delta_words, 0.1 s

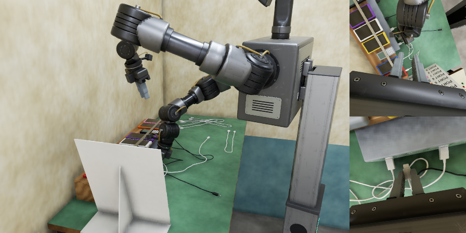R -89 687 1235, -30 95 8, 26 0 97, 15. L -126 310 1167, 26 95 18, 57 0 -82, 20. Base. Camera 732, 0 33 94, 100 0 0

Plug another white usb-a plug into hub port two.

R left 3 down 1 away 2 close 15 L right 0 B500500500
